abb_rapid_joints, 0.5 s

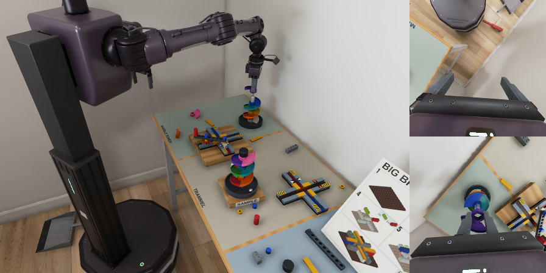R joints 97 30 -120 43 -76 24 -5, 628 -367 196, -1 0 -100, -95 -33 1, 28. L joints 92 47 -111 102 -71 -2 145, 460 220 131, 0 0 -100, 0 100 0, 110. Torso joints 789. Base. Camera -476 -886 797, 65 48 -59, 58 -81 -2
T_ROB_R: MoveAbsJ [97.2,30.2,-120.3,43.2,-75.9,23.6,-4.8], vmax, fine, tool0;
T_ROB_R: g_MoveTo 27.6;
T_ROB_L: MoveAbsJ [92.5,47.1,-111.0,102.3,-70.7,-2.5,144.6], vmax, fine, tool0;
T_ROB_L: g_MoveTo 110.0;
Set_torso [788.6];
Set_base [0.0,0.0,0.0];

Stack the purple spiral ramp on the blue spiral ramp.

T_ROB_R: MoveAbsJ [93.6,30.5,-119.4,43.3,-72.0,21.7,-3.9], vmax, fine, tool0;
T_ROB_R: g_MoveTo 22.6;
